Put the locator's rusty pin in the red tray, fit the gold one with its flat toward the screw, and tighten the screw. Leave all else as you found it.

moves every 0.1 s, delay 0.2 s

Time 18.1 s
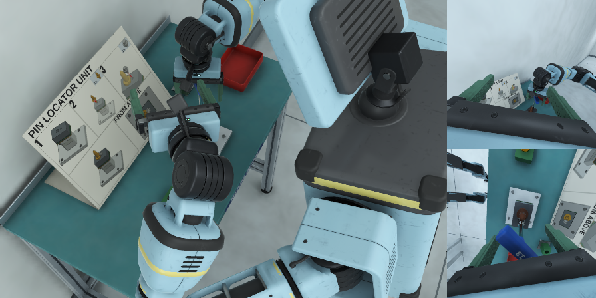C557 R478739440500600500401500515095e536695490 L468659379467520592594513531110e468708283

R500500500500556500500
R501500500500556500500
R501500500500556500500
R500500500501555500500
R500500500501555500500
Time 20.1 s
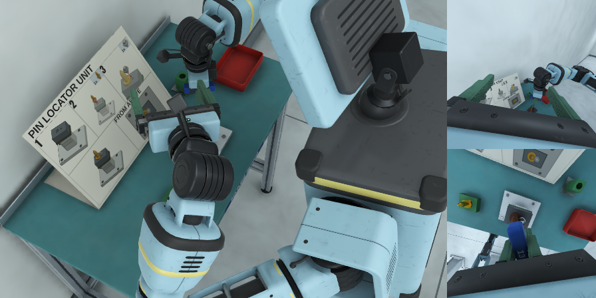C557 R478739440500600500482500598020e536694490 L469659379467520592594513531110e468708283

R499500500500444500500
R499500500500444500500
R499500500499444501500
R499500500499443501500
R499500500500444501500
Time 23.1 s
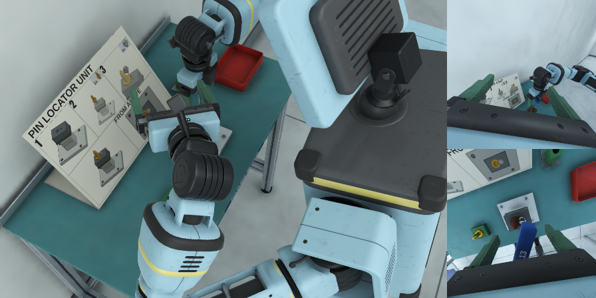C557 R478739440500600500568500573078e536694490 L468659379467520592594513531110e467708283

R500500500501507500460
R501501500500484500460
R500500500500466500465
R500500500500453500500
R499500500500446500500
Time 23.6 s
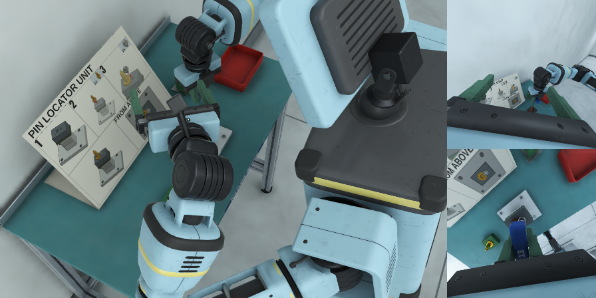C557 R478739440500600500573500569020e536693490 L468659379467520592594513531110e468708283

R499500500500444500500
R499500500500444500500
R499500500500444501500
R499500500499444501500
R500500500499444500500
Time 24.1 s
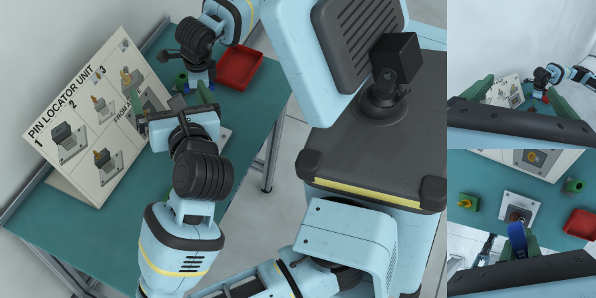C557 R478739440500600500482500598020e536694490 L469659379467520592594513531110e468708283

R500500500500443500500
R499500499500443501500
R499500500500444500500
R499500500500444500500
R499500500500445500500e501498501
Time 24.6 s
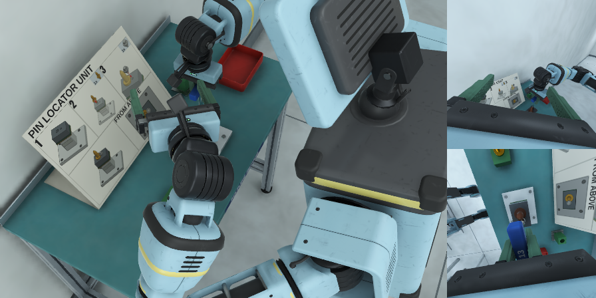C557 R478739440500600500406500533020e536695490 L469659379467520592594513531110e468708283

R499500500500449501500
R499500500499457501540
R499500500500477501540
R500500500500499500540
R500500500500516500540
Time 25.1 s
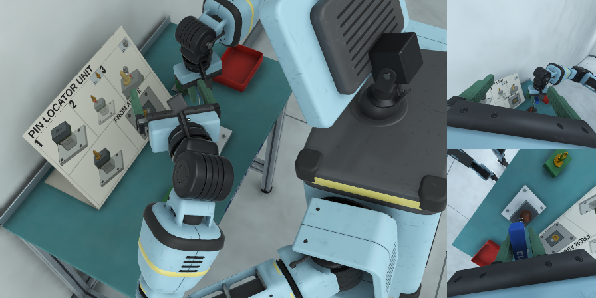C557 R478739440500600500415500447044e536695490 L468659379467520592594513531110e468708283

R500500500500529500536
R500500500500542500500
R500500500500551500500
R500500500500555500500
R500500500500556500500e501496500
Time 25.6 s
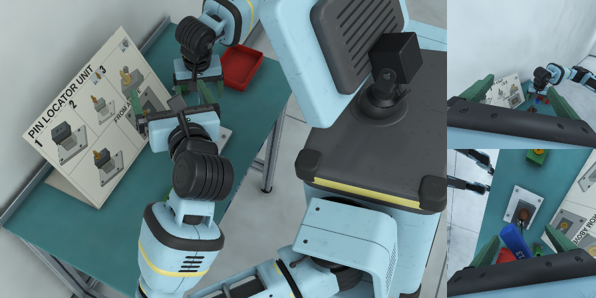C557 R478739440500600500400500494094e536695490 L469659379467520592594513531110e468708283

R500500500500555500500
R500500500500556500500
R501501500500556500500
R500500500501557500500
R500499500500556500500
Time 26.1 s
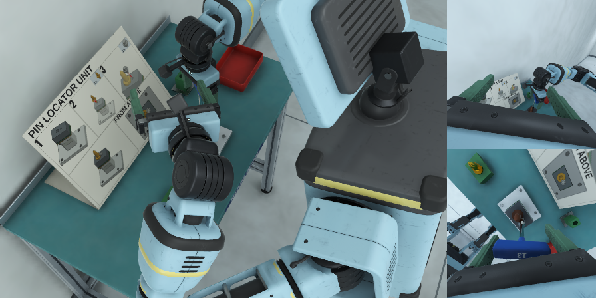C557 R478739440500600500445500583094e536694490 L468659379467520592594513531110e468708283

R500500500500556500500
R500500500500555500500e500496501
R500500500500555500460
R500500500500552500460
R500499500500545500460
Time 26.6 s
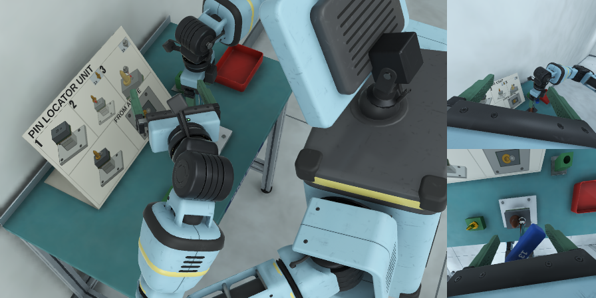C557 R478739440500600500553500585087e536693490 L468660379467520592594513531110e468708283

R500500500500527500460
R500501500500507500460
R500500500500484500460
R500500500500466500470
R500500500500453500500
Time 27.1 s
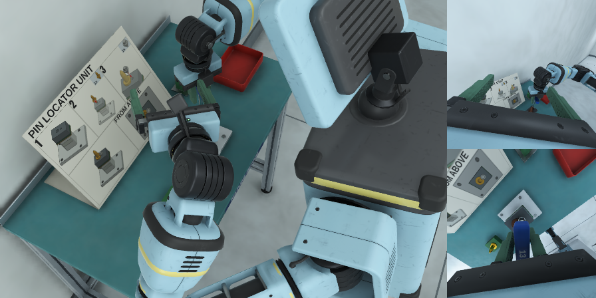C557 R478739440500600500581500559024e536693490 L469659379467520592594513531110e468708283

R499500500500447500500
R499500500500445500500
R499500500500444501500
R499500500500443501500
R499500500500443500500
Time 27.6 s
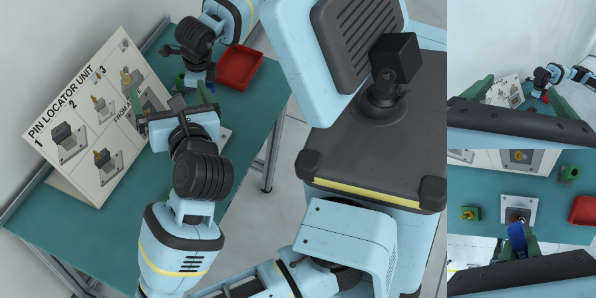C557 R478739440501600500503500600020e536694490 L469659379467520592594513531110e468708283

R500500500500444500500
R500500500499443500500e502498501
R500500500499443500500
R499500500500443500500
R499500500500444501500
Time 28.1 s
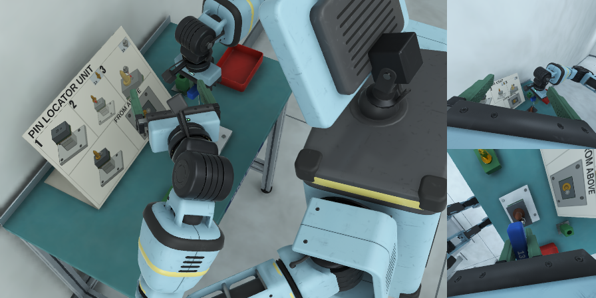C557 R478739440500600500410500543020e536694490 L469659379467520592594513531110e468708283

R499500500500445501500
R499500500500449500500
R499500500500458500500
R499500500500475501500
R499500500500491501500
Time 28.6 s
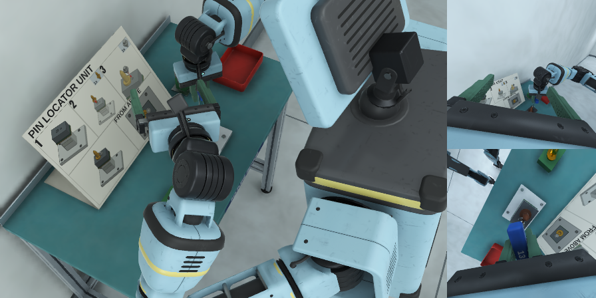C557 R478739440501600500412501452020e536695490 L469659379467520592594513531110e468708283

hold
hold
R499500500500503501540
R499500500500507501540
R499500500500518501540
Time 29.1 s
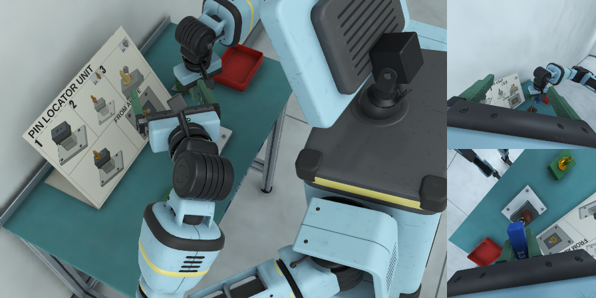C557 R478739440500600500416501445020e536695490 L469659379467520592594513531110e468708283

R500500500500529500540
R501500500500541500540
R500500500500551500529
R500500500500555501500e501496501
R500500500500556500500
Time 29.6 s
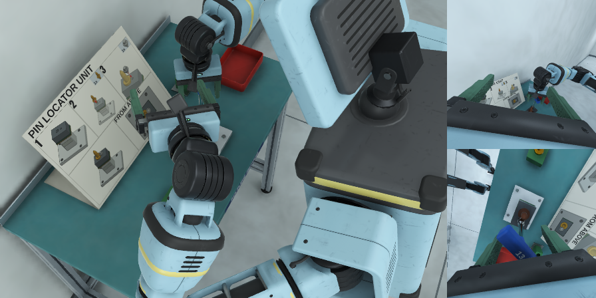C557 R478739440500600500400500494087e536695490 L468659379467520592594513531110e468708283

R500499500500556500500
R500500500500556500500
R500500500500556500500
R500501500500556500500
R501501500500556500500
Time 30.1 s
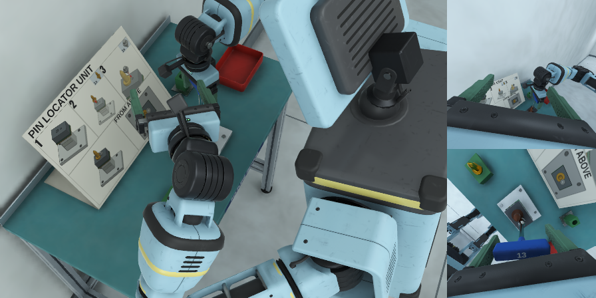C557 R478739440500600500445500583094e536694490 L468659379467520592594513531110e468708283

R501500500500556500500e501496501
R500500500500555500500
R500500500500555500460
R500500500500552500460
R500499500500545500460
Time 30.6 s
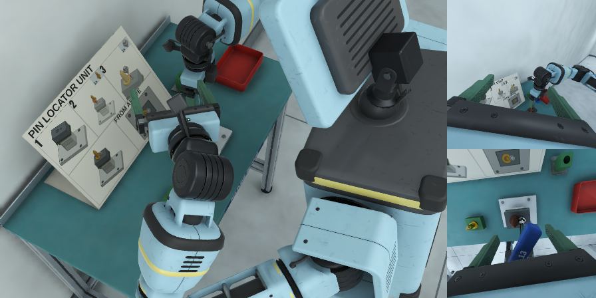C557 R478739440500600500544500590094e536693490 L469659379467520592594513531110e468708283

R499499500500527500460
R500500500500507500460
R500500500500484500460
R500500500500466500466
R500500500500453500500
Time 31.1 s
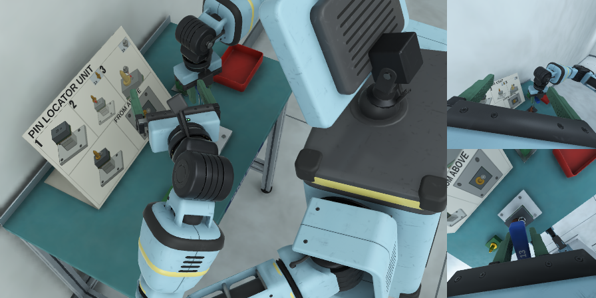C557 R478739440500600500577500563021e536694490 L468659379467520592594513531110e468708283

R500500499500447500500
R499500500500444500500
R499500500500444500500
R499500500500444501500
R500500500500444501500e501498501
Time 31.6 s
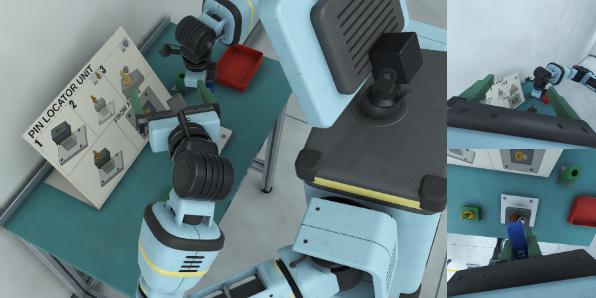C557 R478739440500600500502500600020e536694490 L469659379467520592594513531110e468708283

R499500500499444500500
R499500500500444500500
R499500500500443501500
R500500500500443501500
R499500500500443500500
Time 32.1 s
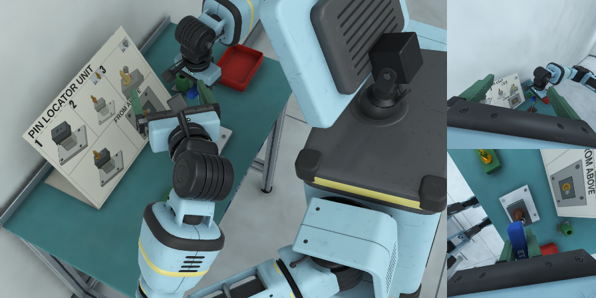C557 R478739440500600500415500553020e536694490 L469659379467520592594513531110e468708283

R499500500500444500500
R499500500500450500500
R499500500500459501540
R499500500500478501540
R500500500500498500540
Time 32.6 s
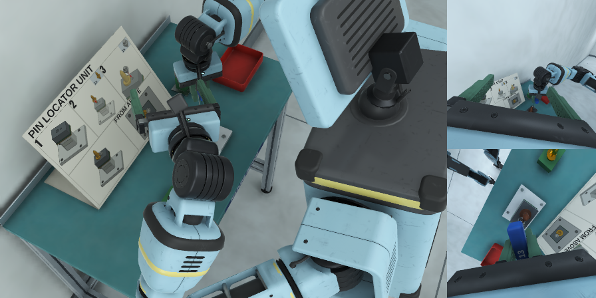C557 R479739440500600500409501458020e536695490 L469659379467520592594513531110e468708283

R500500500500516500540
R500500500500529500540
R500500500500541500500
R500500500500551500500e501496501
R500500500500555500500
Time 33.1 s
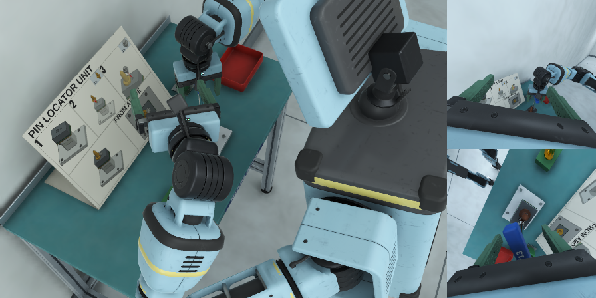C557 R478739440500600500401500485094e536696490 L469659379467520592594513531110e468708283

R500500500500556501500
R500500500500556500500
R500500500500555500500
R500500500500556500500
R500500500500556500500
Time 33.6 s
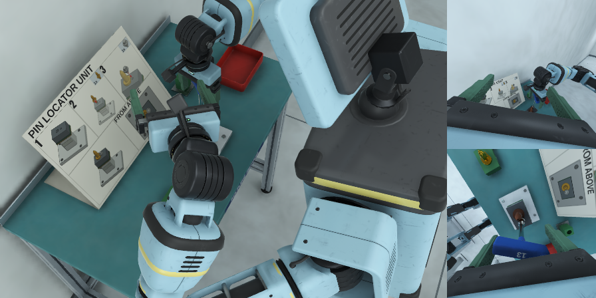C557 R478739440500600500429500570094e536694490 L469659379467520592594513531110e468708283

R500500500500556500500e501496500
R500500500500556500500
R500500500500556500500
R500501500500556500460
R500500500500552500460
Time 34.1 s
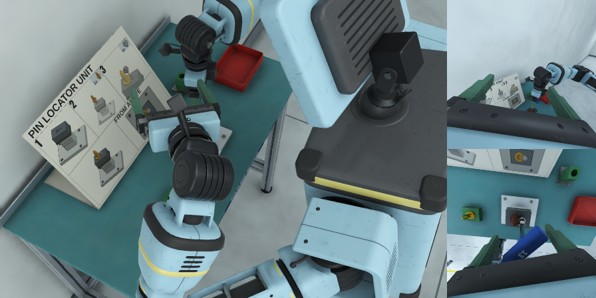C557 R478738440500600500525500597094e536693490 L469659379467520592594513531110e468708283

R500499500500545500460
R500500500500527500460
R500500500500507500460
R500500500500484500460
R500500500500466500465
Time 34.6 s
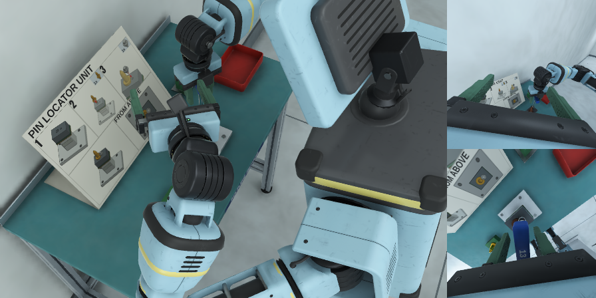C557 R478739440500600500583500555042e536693490 L469659379467520592594513531110e468708283

R500500500500453500500
R500500500500447500500
R500500500500444500500
R499500500500443500500e500498500
R499500500500444500500
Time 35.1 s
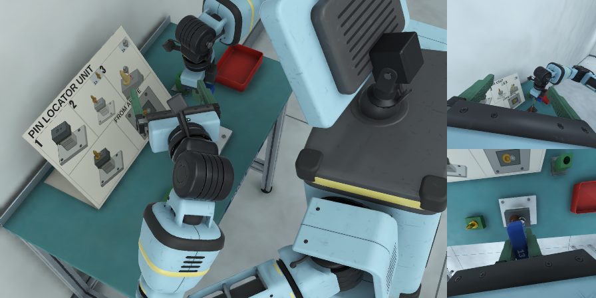C557 R478738440500600500524500597020e536694490 L469659379467520592594513531110e468708283

R499500500500444501500
R499500500500444501500
R499500500500443500500
R499500500500443500500
R500500500500444500500
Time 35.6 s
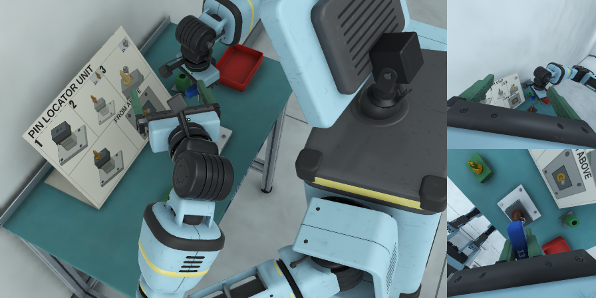C557 R478738440500600500421500561020e536694490 L469659379467520592594513531110e468708283

R500500500499444501500
R499500500499445500500
R499500500500450500500
R499500500500457501500
R499500500500474501500
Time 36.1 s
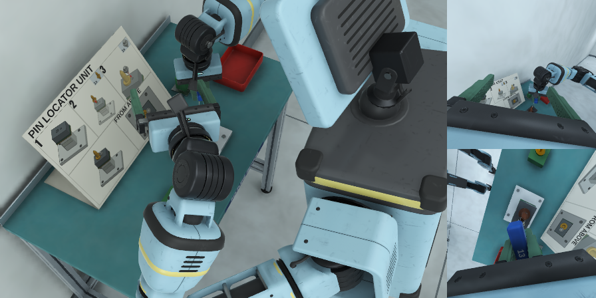C557 R478738440501600500404501474020e536695490 L469659379467520592594513531110e468708283

hold
hold
hold
R499500500500503501540
R499500500500507501540
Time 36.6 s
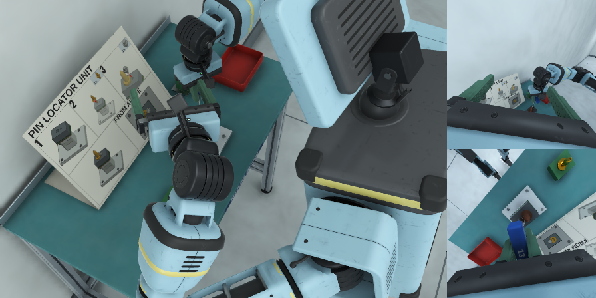C557 R479738440500600500416500445020e536695490 L469659379467520592594513531110e468708283

R500500500500517501540
R500500500500529500540
R500500500500542500538e500496500
R500500500500551500500
R500500500500555500500
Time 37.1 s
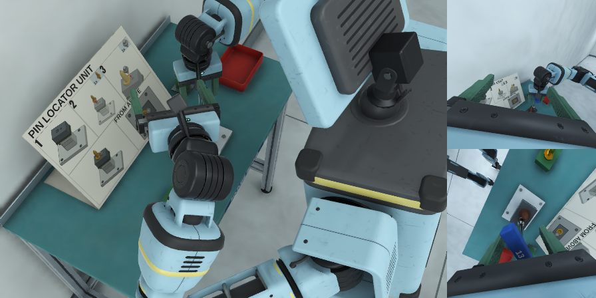C557 R478738440500600500403500476078e536696490 L469659379467520592594513531110e468708283

R500500500500556500500
R500500500500556500500
R500500500500556500500
R500500500500556500500
R500500500500556500500e501496501
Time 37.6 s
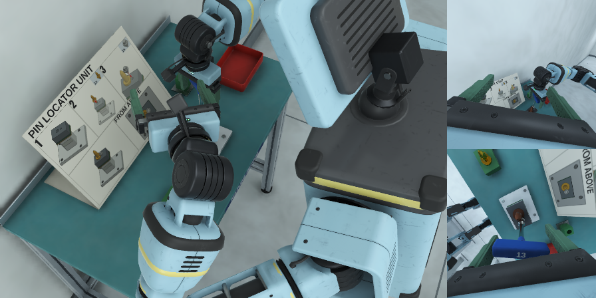C557 R478738440500600500437500577095e536695490 L468659379467520592594513531110e468708283

R500500500500555500500
R501500500500555500500
R500500500501556500500
R500500500501556500460
R500500500500552500460
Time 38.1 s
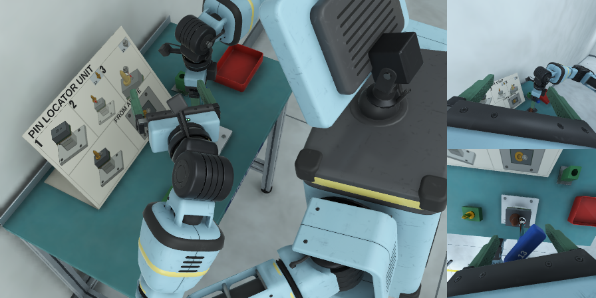C557 R478738440500600500525500597095e536694490 L468659379467520592594513531110e468708283

R500500500500545500460
R500500500500527500460
R500500500500507500460
R500500500500484500460
R500500500500465500467
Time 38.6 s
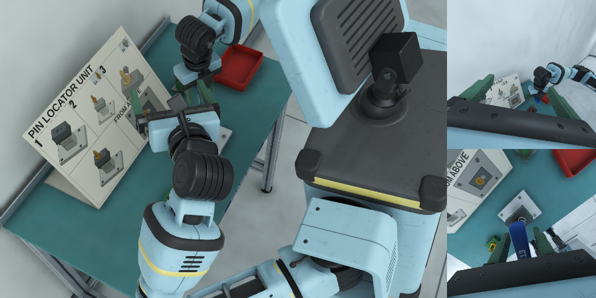C557 R478738440500600500583500555040e536693490 L469659379467520592594513531110e468708283

R500500500500453500500
R500500500500447500500
R500500500500444500500e500498500
R499500500500444500500
R499500500500444500500
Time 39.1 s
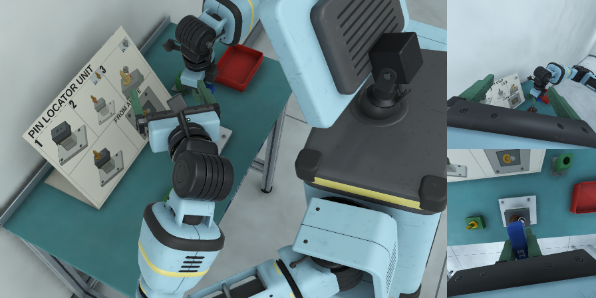C557 R478738440500600500524500597020e536694490 L469659379467520592594513531110e468708283

R499500500500444500500
R499500500499443501500
R499500500499443501500
R499500500500444501500
R499500500500443500500
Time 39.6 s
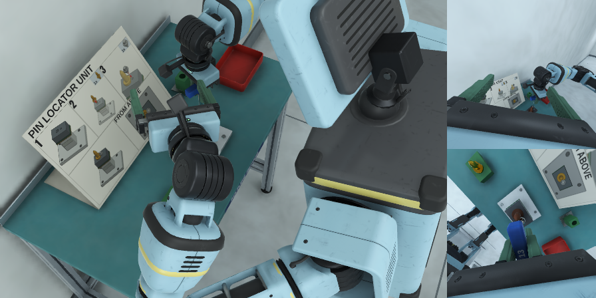C557 R478738440500600500428500569020e536694490 L469659379467520592594513531110e468708283

R499500500500444500500
R499500500500445501500
R499500500500449501500
R499500500500457501540
R499500500500478501540
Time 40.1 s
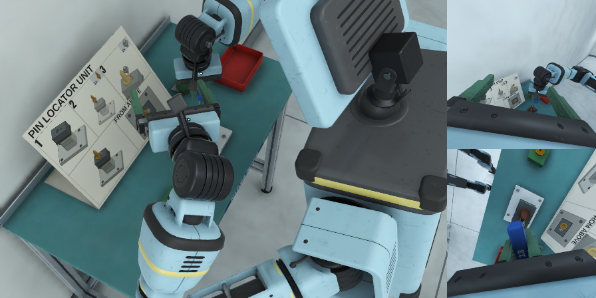C557 R478738440500600500404500474020e536695490 L469659379467520592594513531110e468708283

R500500500500498500540
R500500500500516500540
R500500500500529500539e501496500
R500500500500542500500
R500500500500551500500
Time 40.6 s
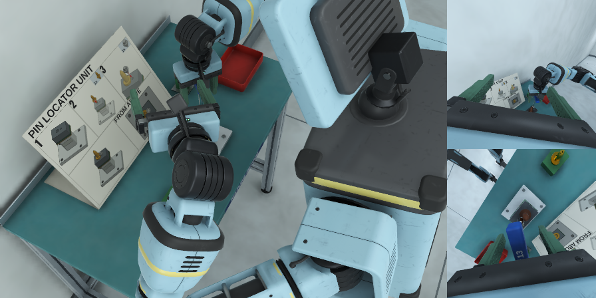C557 R478738440500600500408500462077e535696490 L468659379467520592594513531110e468708283

R500501500500555500500
R500500500500556500500
R500499500500556500500
R500500500500556500500
R500500500500556500500
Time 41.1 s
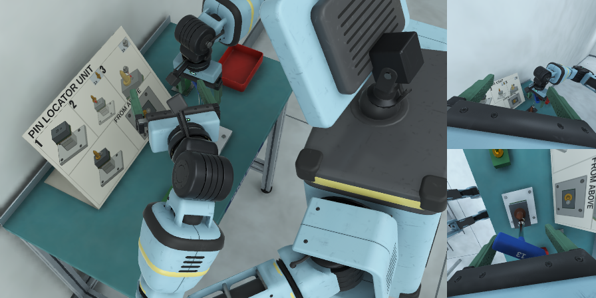C557 R478738440500600500416500554094e536695490 L468659379467520592594513531110e468708283

R500500500500556500500e500495501
R500500500501556500500
R500500500501556500500
R500499500500555501500
R500500500500555500460
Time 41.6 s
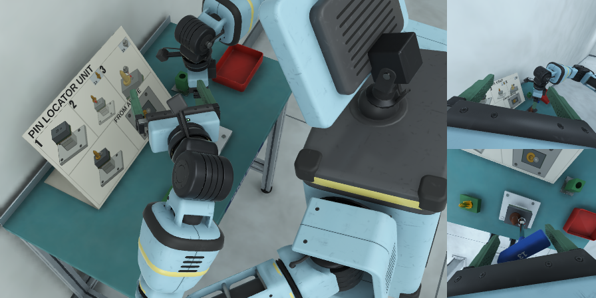C557 R478738440500600500504500600094e536693490 L468660379467520592594513531110e468708283

R500500500500552500460
R500500500500545500460
R500500500500527500460
R500500500500507500460
R500500500500486500460
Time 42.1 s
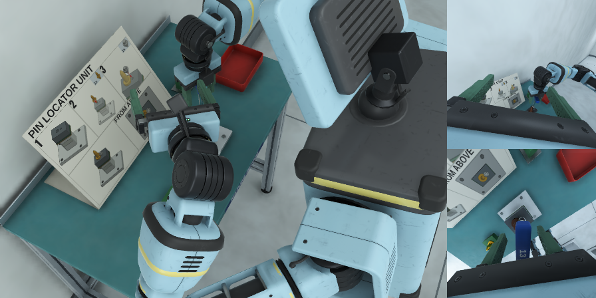C557 R478738440500600500581500558056e536693490 L468659379467520592594513531110e468708283

R500500500500470500466
R500500500500459500500
R500500500500453500500
R500500500500451500500
R500500500500451500500
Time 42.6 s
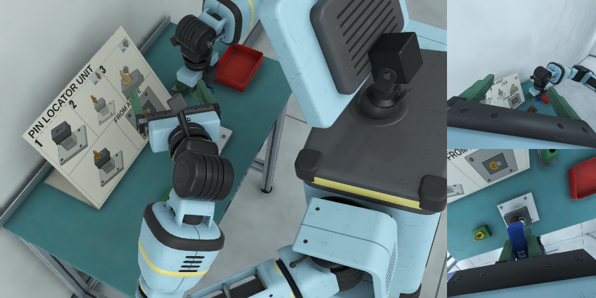C557 R478738440500600500549500587020e536694490 L469659379467520592594513531110e468708283

R499500500500450500500e500498500
R499500500500450500500
R499500500500450500500
R500500500500450501500
R500500500499450501500
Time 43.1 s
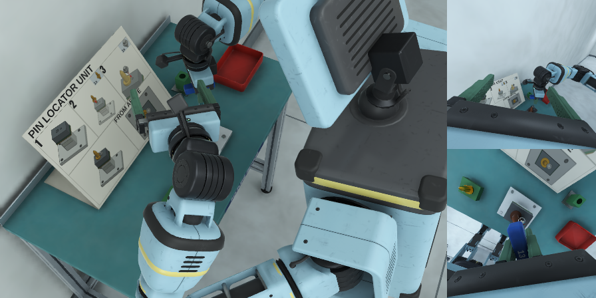C557 R478738440500600500460500592020e536694490 L469659379467520592594513531110e468708283

R499500500499450500500
R499500500500451500500
R499500500500451501500
R499500500500450501500
R500500500500451500500
